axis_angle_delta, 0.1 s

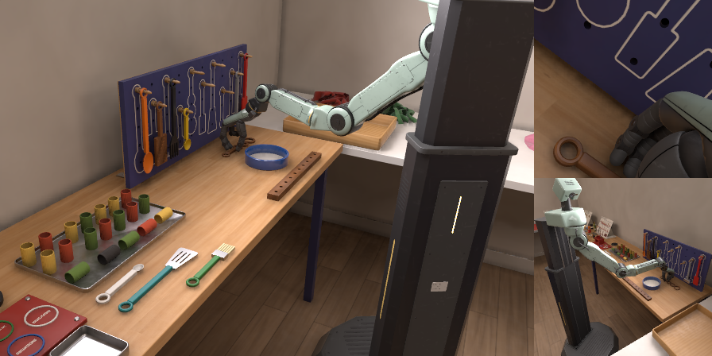R 572 552 22, 0 0 -100, 51 86 0, 22, tips 20 36 148, 31 79 150, 8 76 150, -13 48 80. Base. Camera -1281 648 744, 90 -11 -42, -10 -99 5

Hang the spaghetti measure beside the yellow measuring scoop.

position: 0.0 -0.1 -0.3; rotation: 0.66 -0.72 -0.21 0.2; gripper: 1.0; thumb: 0.1 0.5 -0.2; index: 0.0 -0.2 -0.1; middle: 0.0 -0.2 -0.1; ring: 0.0 0.0 -0.2
base: 0.0 0.0 0.0
